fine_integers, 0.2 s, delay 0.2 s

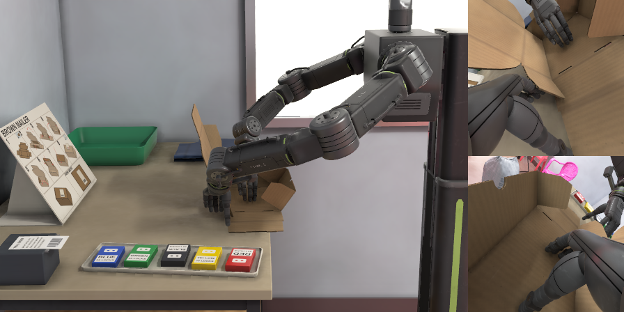R 464 -17 812, 0 2 -100, -4 100 2, 81, tips 14 -9 104, 17 85 105, 4 91 104, -11 90 102, -24 88 86. L 539 215 825, -5 -7 -100, -26 96 -6, 81, tips 13 10 103, 17 -89 104, 3 -90 105, -11 -90 102, -24 -88 86. Base. Camera 437 1910 1425, 4 -97 -25, -100 -4 -2
46438,-1731,81210,-597,31364,353,8060,1428,-876,10389,1736,8477,10550,443,9052,10391,-1085,9021,10215,-2356,8761,8590,53870,21509,82547,4077,-30556,1020,8060,1309,1044,10318,1698,-8882,10429,342,-8981,10473,-1081,-9047,10183,-2380,-8805,8565,0,0,0

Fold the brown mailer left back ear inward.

46372,-1843,80030,-613,31430,154,7011,1274,-699,10462,1738,8714,10523,346,8783,10577,-1090,9099,10212,-2352,8699,8664,50075,19731,83168,1071,-32440,1105,8060,1336,998,10317,1846,-8985,10428,351,-8959,10547,-1159,-8980,10228,-2390,-8822,8572,1,-7,-2
